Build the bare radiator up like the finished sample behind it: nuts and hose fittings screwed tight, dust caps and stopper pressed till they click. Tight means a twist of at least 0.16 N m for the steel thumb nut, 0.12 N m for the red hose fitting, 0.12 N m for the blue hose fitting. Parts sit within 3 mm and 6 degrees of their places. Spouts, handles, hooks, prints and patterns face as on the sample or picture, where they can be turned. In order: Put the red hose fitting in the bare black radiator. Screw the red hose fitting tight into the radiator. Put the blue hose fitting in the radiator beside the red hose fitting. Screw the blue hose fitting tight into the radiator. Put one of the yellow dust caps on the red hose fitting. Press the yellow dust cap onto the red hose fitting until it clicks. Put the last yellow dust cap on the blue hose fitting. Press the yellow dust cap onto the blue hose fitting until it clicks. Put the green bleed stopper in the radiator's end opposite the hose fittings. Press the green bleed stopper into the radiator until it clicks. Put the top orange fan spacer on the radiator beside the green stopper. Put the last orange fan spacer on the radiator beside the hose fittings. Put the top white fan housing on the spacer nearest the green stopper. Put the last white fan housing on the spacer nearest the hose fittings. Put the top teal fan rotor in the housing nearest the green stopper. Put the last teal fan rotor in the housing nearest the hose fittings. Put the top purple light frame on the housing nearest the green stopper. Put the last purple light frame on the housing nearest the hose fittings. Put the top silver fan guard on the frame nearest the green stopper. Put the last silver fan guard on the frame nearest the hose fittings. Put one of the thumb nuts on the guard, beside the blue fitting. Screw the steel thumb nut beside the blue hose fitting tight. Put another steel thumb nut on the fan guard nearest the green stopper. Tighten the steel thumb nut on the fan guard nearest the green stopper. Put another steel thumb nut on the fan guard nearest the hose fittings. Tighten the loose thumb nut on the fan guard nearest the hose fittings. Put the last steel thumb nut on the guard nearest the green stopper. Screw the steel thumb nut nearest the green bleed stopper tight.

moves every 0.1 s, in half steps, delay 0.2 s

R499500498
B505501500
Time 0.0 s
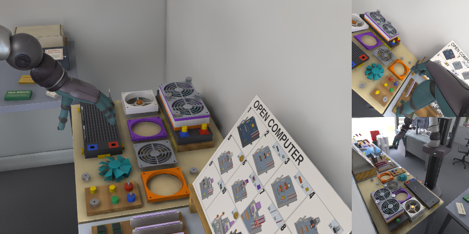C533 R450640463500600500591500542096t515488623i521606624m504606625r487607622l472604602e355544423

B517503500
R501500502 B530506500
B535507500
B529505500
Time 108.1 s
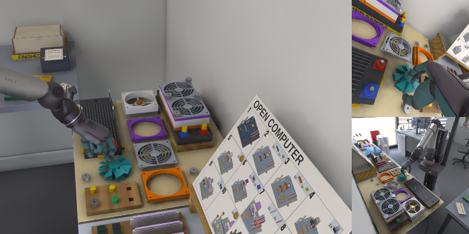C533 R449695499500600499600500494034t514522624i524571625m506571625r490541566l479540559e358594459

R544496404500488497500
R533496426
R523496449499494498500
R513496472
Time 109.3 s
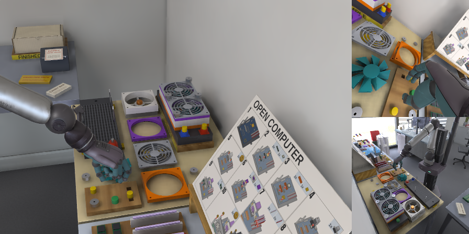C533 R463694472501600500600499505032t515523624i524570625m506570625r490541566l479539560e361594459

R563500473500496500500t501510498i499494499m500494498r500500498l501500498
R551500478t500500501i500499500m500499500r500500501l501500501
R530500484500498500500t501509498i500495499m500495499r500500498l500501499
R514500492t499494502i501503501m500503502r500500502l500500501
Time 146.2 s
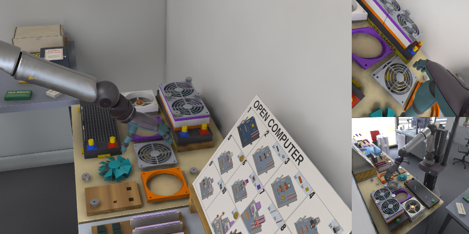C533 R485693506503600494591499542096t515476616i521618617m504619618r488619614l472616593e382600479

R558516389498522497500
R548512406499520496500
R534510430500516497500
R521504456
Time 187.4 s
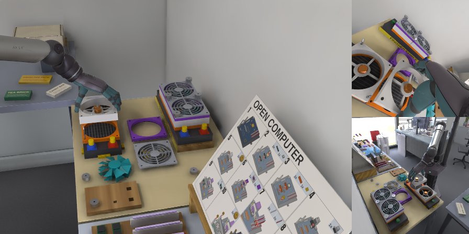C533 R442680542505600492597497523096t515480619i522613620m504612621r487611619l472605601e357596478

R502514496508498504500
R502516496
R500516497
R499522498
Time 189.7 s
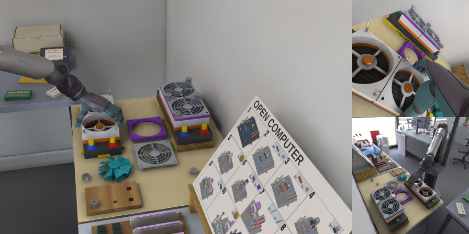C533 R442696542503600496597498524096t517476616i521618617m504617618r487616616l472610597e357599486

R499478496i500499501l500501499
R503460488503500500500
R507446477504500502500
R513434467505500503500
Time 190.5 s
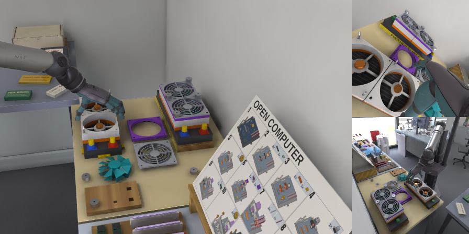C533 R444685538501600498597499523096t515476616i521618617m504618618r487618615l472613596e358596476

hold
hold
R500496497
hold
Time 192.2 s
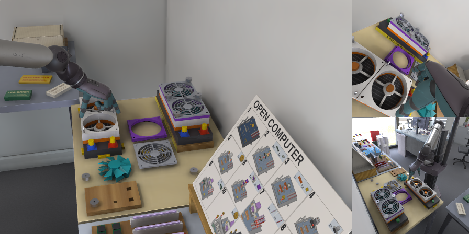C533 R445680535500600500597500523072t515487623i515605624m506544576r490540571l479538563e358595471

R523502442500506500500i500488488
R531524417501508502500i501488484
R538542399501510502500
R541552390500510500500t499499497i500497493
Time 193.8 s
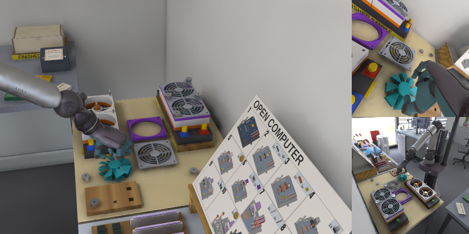C533 R461697497500600500599500512028t515517610i516575607m506544574r490540566l478539559e363595471

R499506498
R499514498
R499528498
R499536498
R499536498
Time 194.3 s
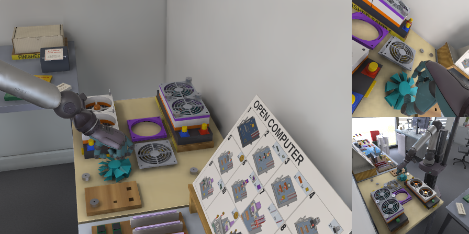C533 R460698497500600500599500512028t516517607i516577608m506544574r490540566l478539560e364595471

R499528498
R499516498
hold
hold
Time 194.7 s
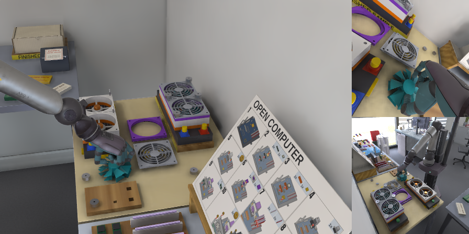C533 R460703497500600500599500512028t516517607i516577608m506544574r490540566l478539560e366596475

R499500498
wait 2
Rt500506499i500495500
hold
Ri500495500
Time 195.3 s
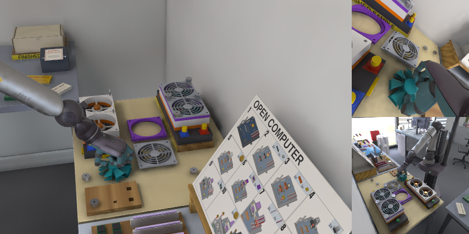C533 R460704497500600500599500512028t516517607i516577608m506544574r490540566l478539560e367596475

Ri501495500
hold
Rt500498500i500499500
Rt500501499i500497498m500500497r500500497l501500498
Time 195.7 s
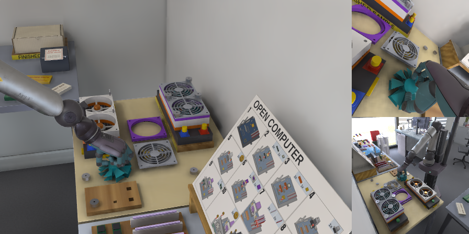C533 R460704497500600500599500512020t516522606i517571608m506544574r490540566l478539560e367596475

hold
R499494498t501504499i501496499m500500497r500500497l501500497
R499482498m500500497r500500497
R499464498t500503499m500500497r500500497l500500498
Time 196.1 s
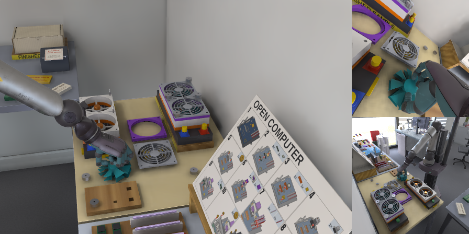C533 R460704497500600500599500512021t516521606i517570607m506544572r490540564l479539558e367596475

R499442498m500500497r500500497l500500498
R496424508i500495498m500500497r500500497l500500498
R489412529500498500500
R480416556m500500497r499501498l500501498
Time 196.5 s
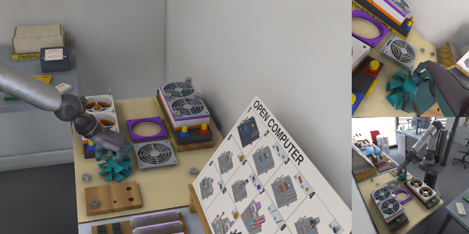C533 R460698498500600500599500512020t517522607i517570608m506544568r491540560l479539555e365596472

R470434585
R463458608500498500500
R460474620r500501499l500501499
R458484625501496502500
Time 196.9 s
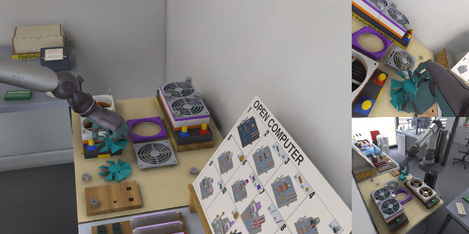C533 R457686507500600500599500513020t517522607i517570608m506544565r490541558l478540553e359594466

R458488625e495508555
R456488626
R456488626500498500500
R456488626500498500500
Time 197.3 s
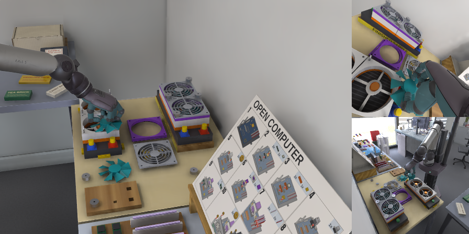C533 R451683528500600500599500514020t517522607i517570608m506544565r490541557l478541552e359595471

R457488623500496500500
R457492623
R457496623
R459510616
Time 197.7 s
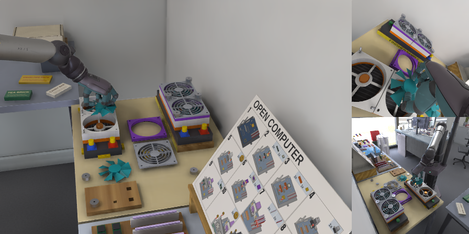C533 R443681548500600500599500516020t517522607i517570608m506544565r490541557l478541552e358597482

R465530601503498500500
R474542574503496500500
R485544542
R492534519
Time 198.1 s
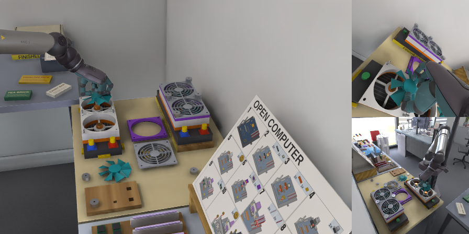C533 R437684567500600500599500517020t517522607i517570608m506544565r490541557l478541552e357602494

R495520504500500500500
hold
hold
R500498497
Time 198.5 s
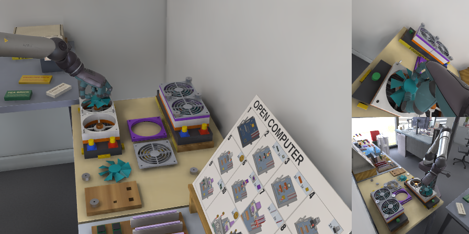C533 R436689571500600500598500518020t517522607i517570608m506544565r490541557l478541552e357605499

hold
Rt498503499r500501500
hold
R500502497
R499510496503498500500
R499520496504498499500
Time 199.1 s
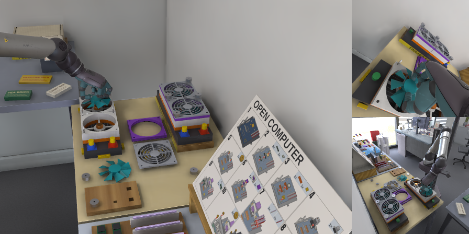C533 R436689571500600500598500518020t516522607i517570608m506544565r490542557l478541552e357605500

R499526496
R500526497
R500526497
R499520498
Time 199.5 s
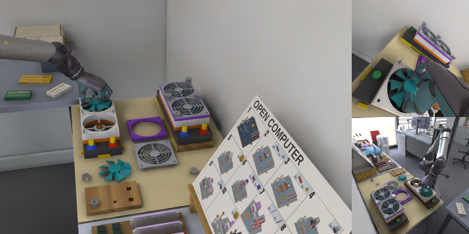C533 R436693571500600502598500519020t515522607i517570608m506544565r490542557l478541552e357605500

hold
hold
hold
hold
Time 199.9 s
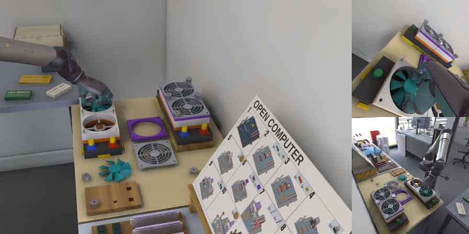C533 R436696571500600502598500519020t515522607i517570608m506544565r490542557l478541552e357606502

Rt500501499i500497499
Rt500499500i500499500
Rt500498500i500502500
Rt499496500i499505500
Rt499495500i499507500m500500502r500500502l500500502
Rt500497500m500499506r500500503l500500503
Rm500500506r500500504l501498505
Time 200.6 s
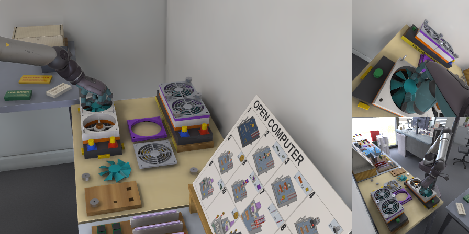C533 R436696571500600502598500519023t515520607i517572608m506544565r490542557l478541552e356606502

Rt501500500m500500506r500500504
R500492497m500500504r500500502l500499502
R500478497r500500502l500500502
R501454492r500500502
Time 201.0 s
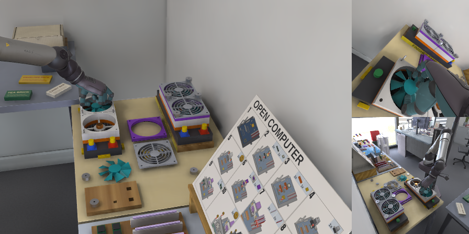C533 R436696571500600502598500519029t515517607i516577608m506544571r490542562l479539557e356606502

R504428482
R513424455500502500500r500499501l501500501
R526440419r500499501
R537468385498504501500m500500501
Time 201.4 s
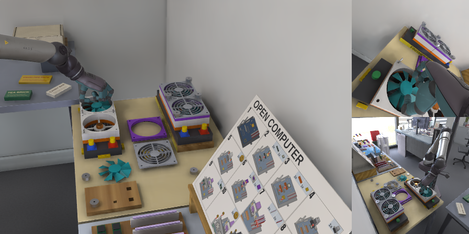C533 R436690570500600502598500519028t516517607i516577608m506543574r490542564l478539559e357604499

R543488367r500499501
R544498361
R541504361499502498500
R543504360499504498500
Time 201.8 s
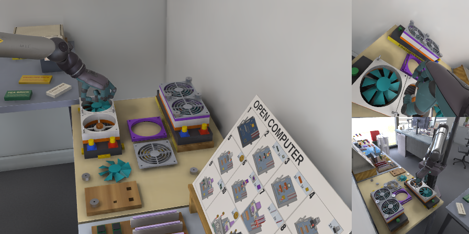C533 R441683555500600502599500517028t516517607i516577608m506543574r490541565l479539559e358599487

R544506361
R544506361
R544506361500502500500
R542512363500504500500
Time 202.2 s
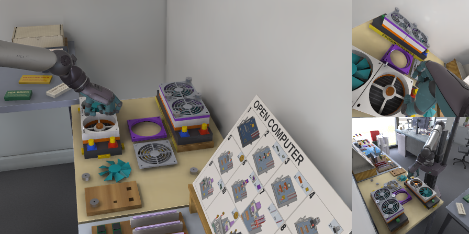C533 R449684533500600501599500516028t516517607i516577608m506543575r490540566l479539559e359596474

R544524364
R537544379497504500500
R530568405
R519576434
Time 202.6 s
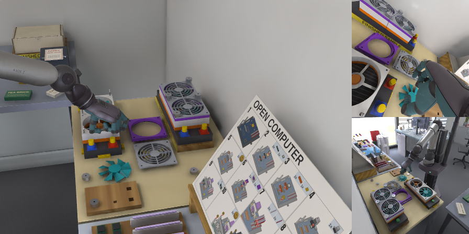C533 R456686511500600501599500514028t516517607i516577608m506543575r490540566l479539559e359595466

R512570463499502498500
R505548483
R501526494
hold
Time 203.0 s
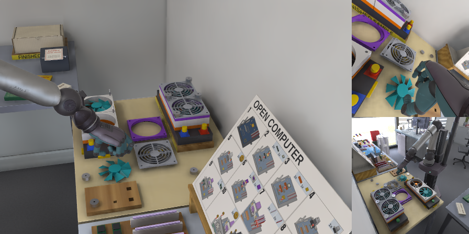C533 R460696498500600500599500513028t516517607i516577608m506543575r490540566l479539559e363595471

hold
hold
R498506497
R498516497500502500500
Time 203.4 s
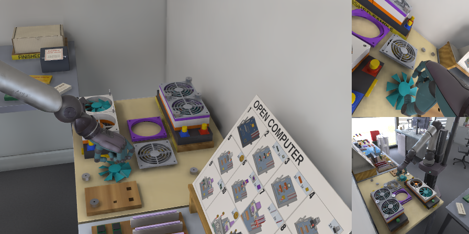C533 R461701497500600500599499512028t516517607i516577608m506543575r490540566l479539559e365596473

R499528498
R499538498
R499536498
R499530498501500502500
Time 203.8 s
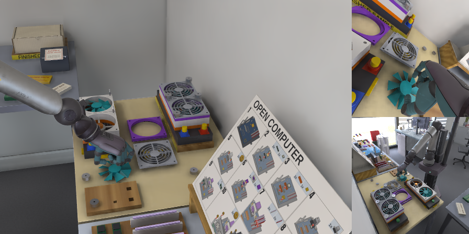C533 R460703497500600500599500512028t516517607i516577608m506543575r490540566l479539559e366596474

R499518498
hold
R499502498500500500500
hold
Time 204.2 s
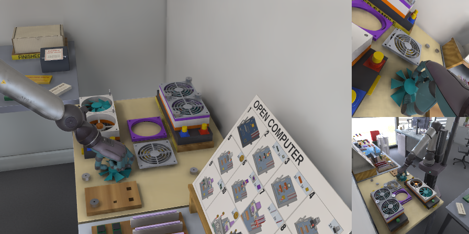C533 R460708497500600500599500512028t516517607i516577608m506543575r490540566l479539559e369597477

hold
hold
Rt501506500i501495500
hold
Ri501495500
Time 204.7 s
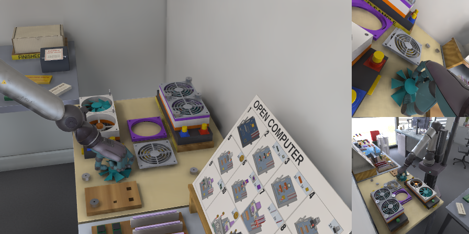C533 R460708497500600500599500512028t516517607i516577608m506543575r490540566l479539559e370597477

Ri500495500
Ri500495500
Rt500497499i500499499
Rt500501499i501498499m500500498r500500498l500500499
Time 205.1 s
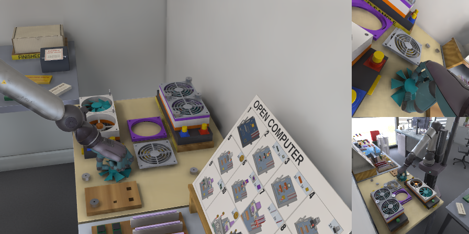C533 R460708497500600500599500512020t517522607i517572608m506543575r490540566l479539559e370597477

Rm500500497r500500497l500500497
R499492498t500504499i500495499m500500497
R499480498i500495499m500500497r500500497
R500458497m500500497r500500497l501500498
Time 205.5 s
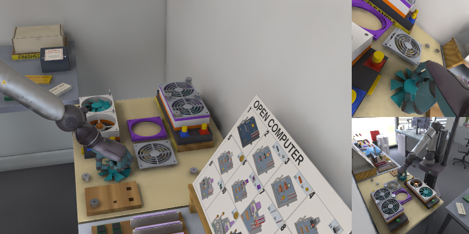C533 R460708497500600500599500512020t517521607i517570607m506543573r490540564l479539558e370597477

R500434497m500500497l501501498
R497410505500498500500m500500497r500500497l500501498
R490392520m500500497l500500498
R480394546500496500500
